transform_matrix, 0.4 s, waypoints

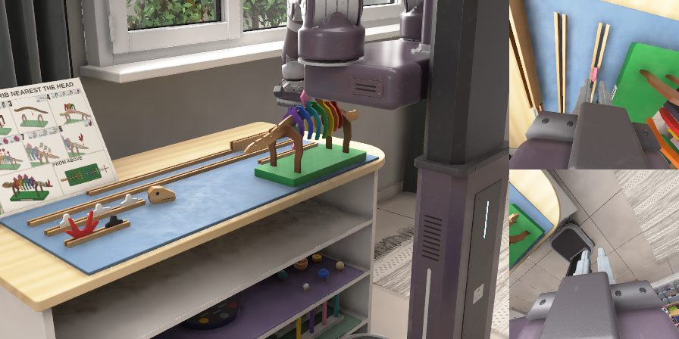R 145 -435 1011, 0 0 -100, -47 -88 1, 16. L 458 -164 811, -1 0 -100, -100 0 1, 16. Base. Camera -695 1191 1280, 66 -68 -31, -72 -69 -2
right matrix: 0.883 -0.469 -0.003 0.145 -0.469 -0.883 -0.005 -0.435 0.000 0.006 -1.000 1.011; gripper: 0.016
left matrix: 0.000 -1.000 -0.009 0.458 -1.000 0.000 -0.003 -0.164 0.003 0.009 -1.000 0.811; gripper: 0.016
base: 0.000 0.000 0.000

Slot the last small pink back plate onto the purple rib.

right matrix: 0.883 -0.469 -0.003 0.145 -0.469 -0.883 0.001 -0.440 -0.003 0.000 -1.000 1.008
left matrix: -0.001 -1.000 -0.009 0.458 -1.000 0.001 0.003 -0.168 -0.003 0.009 -1.000 0.811
base: 0.000 -0.001 0.000
